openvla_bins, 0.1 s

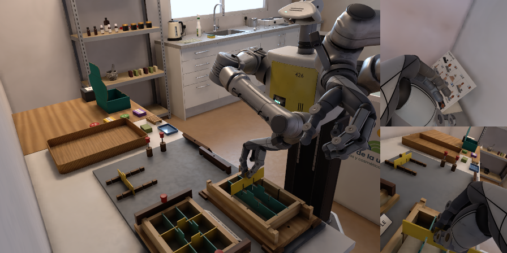R 184 148 908, -23 93 30, -58 -38 73, 0, tips 17 42 134, 25 57 135, 7 57 135, -11 47 60. L 220 28 483, -67 73 -11, -51 -35 79, 30, tips 15 -28 134, 26 -74 135, 7 -74 135, -11 -43 71. Base. Camera 1449, -6 -90 -43

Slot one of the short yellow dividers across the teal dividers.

128 129 128 128 128 128 0 128 128 128 128 128 128 128 128 128 128 128 128 128 128 128 128 128 128 74 128 128 128 128 128 128 128 128 128 128 128 128 128 128 128
